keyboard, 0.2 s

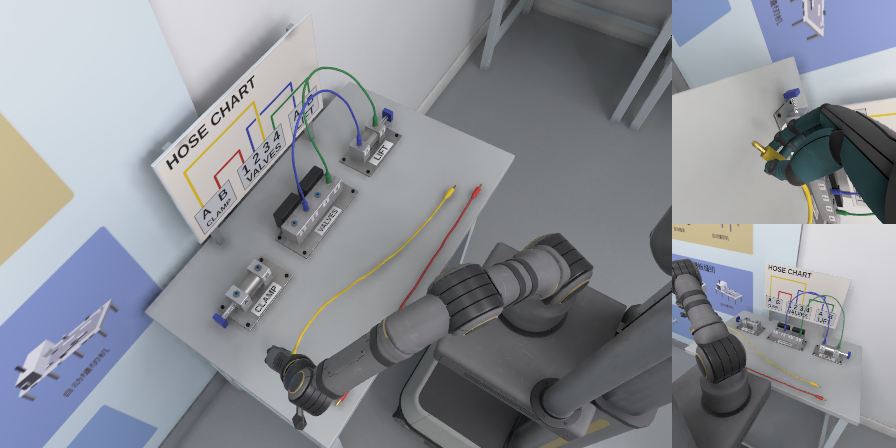R -166 1064 299, 18 92 35, -88 -1 47, 8, tips 12 27 105, 21 47 105, 5 49 105. Base. Camera 1152, -6 86 50, 100 7 0

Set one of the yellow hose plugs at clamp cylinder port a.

> a13 r9 w14 i6 q4 l2 x8
